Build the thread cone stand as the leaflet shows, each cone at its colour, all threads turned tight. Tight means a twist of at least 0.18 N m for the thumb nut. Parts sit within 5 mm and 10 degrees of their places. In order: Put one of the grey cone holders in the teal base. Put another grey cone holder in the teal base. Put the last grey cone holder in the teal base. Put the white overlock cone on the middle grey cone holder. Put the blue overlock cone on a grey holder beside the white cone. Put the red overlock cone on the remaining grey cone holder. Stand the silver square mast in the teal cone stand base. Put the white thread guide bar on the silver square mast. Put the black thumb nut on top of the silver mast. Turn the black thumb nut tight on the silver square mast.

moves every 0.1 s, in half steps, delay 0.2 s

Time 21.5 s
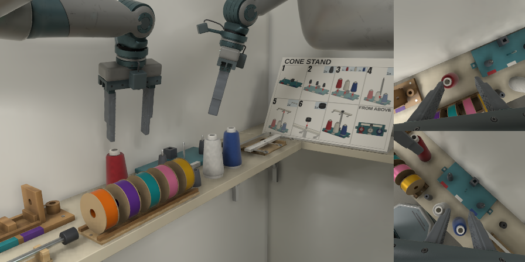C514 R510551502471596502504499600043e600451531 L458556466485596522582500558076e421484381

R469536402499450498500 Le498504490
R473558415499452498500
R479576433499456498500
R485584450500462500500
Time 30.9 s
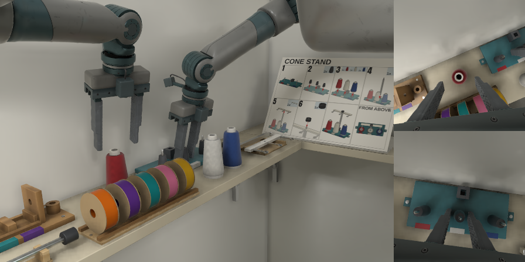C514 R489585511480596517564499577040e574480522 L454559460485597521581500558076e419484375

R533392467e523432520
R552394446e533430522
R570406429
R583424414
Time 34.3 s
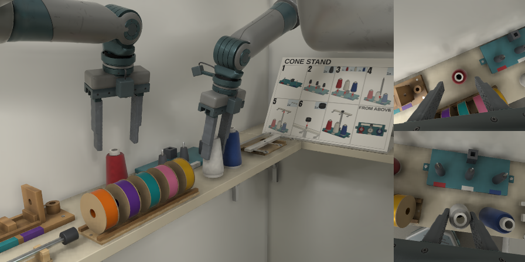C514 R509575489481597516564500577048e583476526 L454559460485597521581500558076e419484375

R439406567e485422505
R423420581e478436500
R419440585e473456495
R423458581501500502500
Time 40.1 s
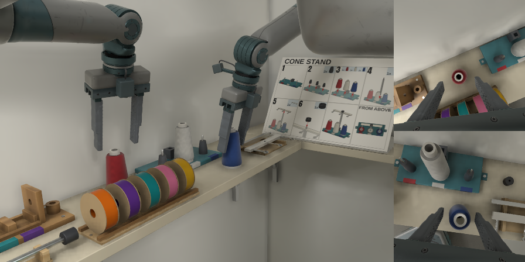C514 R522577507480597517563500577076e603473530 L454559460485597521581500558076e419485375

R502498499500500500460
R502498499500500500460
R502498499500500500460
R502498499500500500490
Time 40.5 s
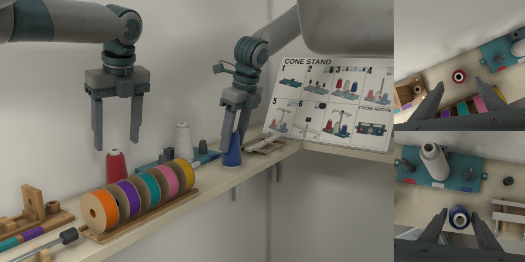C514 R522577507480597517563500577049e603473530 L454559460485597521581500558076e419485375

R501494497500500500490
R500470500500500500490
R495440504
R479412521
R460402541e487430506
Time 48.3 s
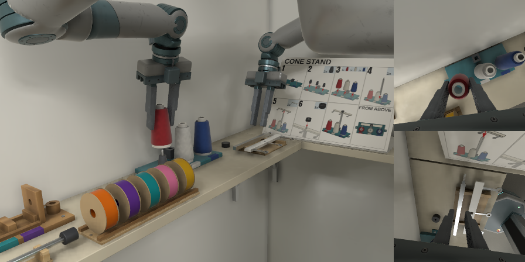C514 R548574557479594473577499437026e625473530 L475557494485596522581500558048e436487411

R496514495501500502500 L499516498499498498500
R493532490 L501536497
R490550487 L501564497
R490558487503500501500 L501578497
R490554489 L500578496
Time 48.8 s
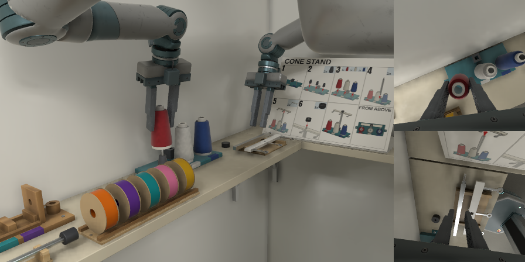C514 R548576557478594473577500437026e624474530 L475559494485597521581500558048e436488411

R492546488 L500568496
R496528491 L500544496
hold
L499506498
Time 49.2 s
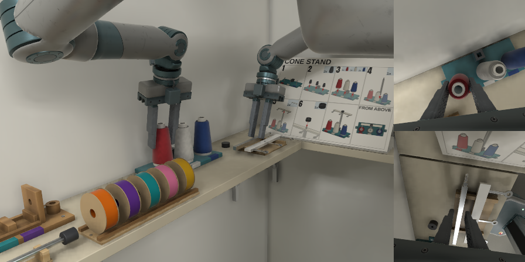C514 R546585555478594474577500437026e622479529 L475571494485597521581500559048e439495410

hold
hold
R499498498500500500474 L499500498500500500520
hold
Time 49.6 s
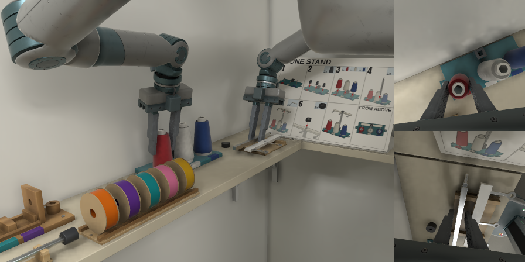C514 R546587555478594474577501437026e621480529 L476574494485597521581500559048e439496409

hold
hold
R502494495 L500492496
R507472492 L502468495e494480505
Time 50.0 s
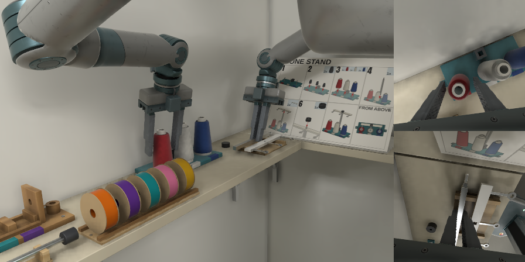C514 R546587555478594474577501437011e621480529 L475574494485597521581500559068e440497410

R515450484504498500500e529462506 L505436491500502500500e487462506
R540438463513492500500e568442503 L506404490503510501500e477446502
R561438438522484500500e599432495 L506386490505522502500e470440492
R562442422530478503500e605436488 L502390490510534502500e462438481
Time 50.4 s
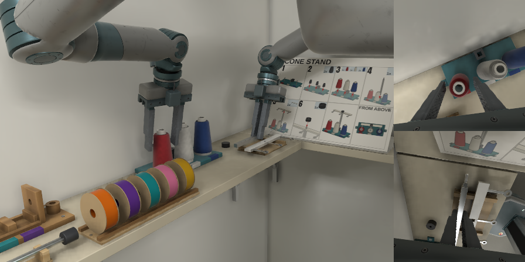C514 R547583554478594475578501437011e623478529 L476569494485597521581500558068e438494410

R542440420535474503500 L497406488512544501512e460446468
R507436430537470504500 L491426486512548501500
R474434441539470503500 L485442483512550501500
R448432456540470505500 L481456483512550503500
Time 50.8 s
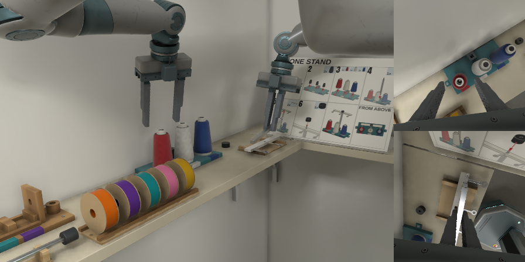C514 R556574544479597489584512447011e639467528 L476553493489595528590498543080e433485407

R431432466540470505500 L478466477514552502500
R418430473542470504500 L477476475514552502500
R411430476542470504500 L477482471514550502500
R406430479542470504500e428480517 L475488472512548503500
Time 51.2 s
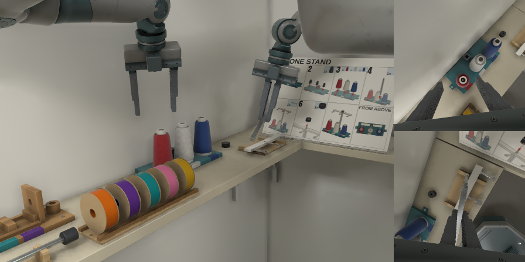C514 R549564537477597507591524466011e641461528 L473546490496593537599497516080e426480398

R406430480542470504500e419476516 L478492473512546501500
R408432479542470504500 L480496476510540502500
R408430479542470504500 L484498481509534500500
R408432479542470504500 L490502485507526501500
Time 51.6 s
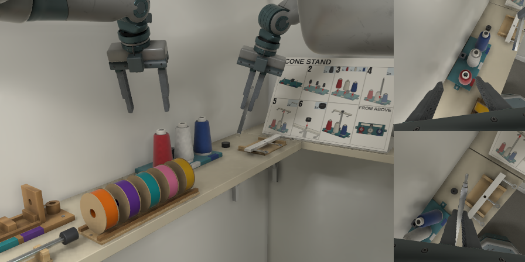C514 R534554534473593524594531487011e632458530 L470544486506590542599498490080e421479387

R408430479542470504500 L495506489507520501500
R407430478542470504500e409478504 L497504493504512500500
R407430478542470504500e407476500
R407428476542470504500e408476497
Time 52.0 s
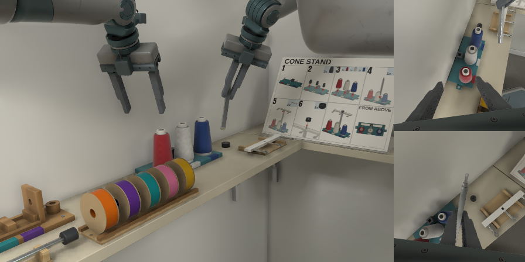C514 R520544531466585540594533510011e619455532 L468545484512589545597500476080e419479380

R407428476542470504500e408480493
R407426476542470504500e412476491 L502498499
R406428474542470504500e413476489
R406434474543470506500e413480486
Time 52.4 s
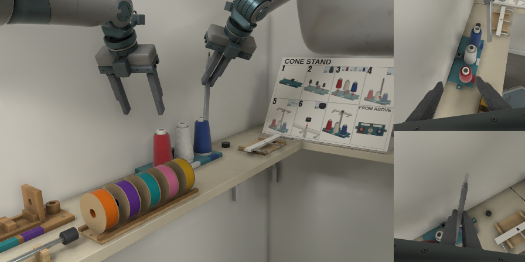C514 R505533528457574551590530532011e605451531 L467545484513588545597500474080e418479379

R408444475543470506500e417488484
R413462475542470504500e418502481
R420484476542470504500e425516482
R431520480542470504500e432544484
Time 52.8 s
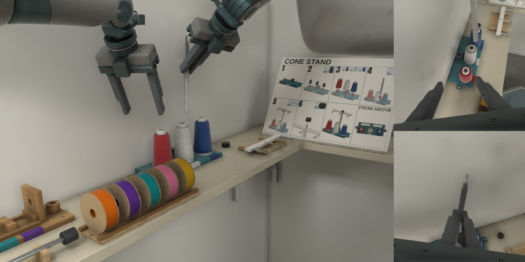C514 R490523524446560559582523552011e592448529 L468545484513588545597500474080e418479379

R443554483540472505500e439568485
R462582485536474505500e462596489 Le500502500
R480598490530478503500e488620493
R492598493523482502500
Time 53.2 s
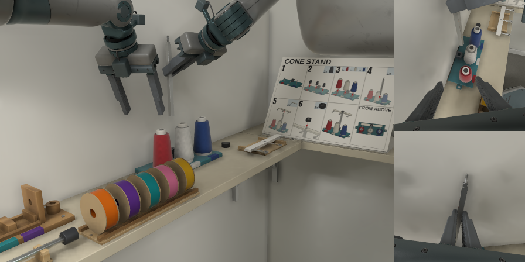C514 R479527522435545562572511568011e581452527 L467545484513588545597500474080e418479379

R500588496519486502500e514610493
R503570496e521596492
R503554496509494500500
R502532499
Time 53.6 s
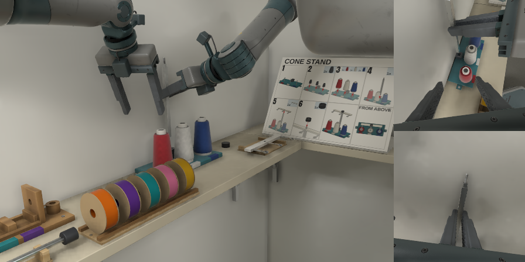C514 R477542521429536560565502576011e579469526 L468545484513588545597500474080e418479379

hold
hold
hold
hold
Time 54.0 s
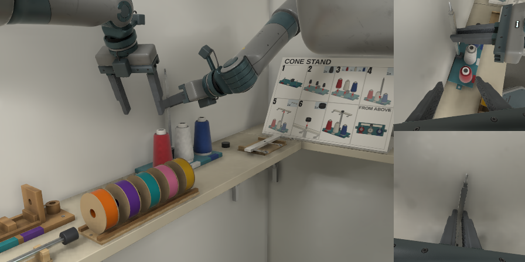C514 R477547521428535560564500577011e581478525 L468545484513588545597500474080e418479379

hold
hold
R504498500 L504498498
hold
hold
L504498498
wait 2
R503500496501500502500
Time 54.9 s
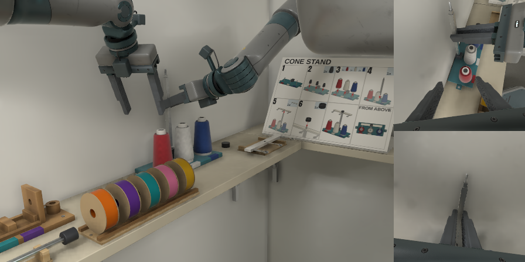C514 R477547521428535560564500577011e582478525 L468545484513588545597500474080e418479379

R505504496
R505506496502498504500
R503510496
R503512496
R501514497500500500500
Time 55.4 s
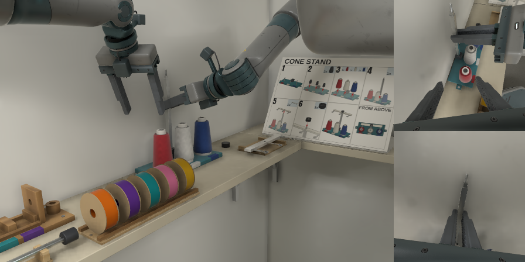C514 R477548520427534560564500577011e582479525 L468545484513588545597500474080e418479379

R501510497
L502498499
hold
hold
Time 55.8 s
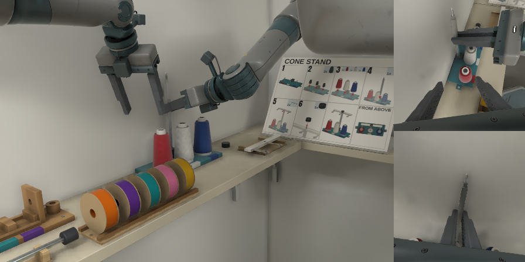C514 R477550520427533560563500577011e582482525 L468545484513588545597500474080e418479379

R502512499
R502524499e495518494
R502534499e494524492
R502532499e491522491
R502522499
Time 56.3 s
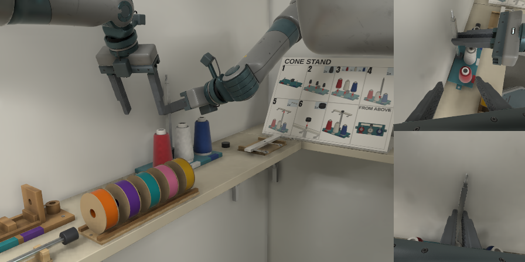C514 R477552520427534560564500577011e582483524 L468545484513588545597500474080e418479379

hold
hold
hold
hold
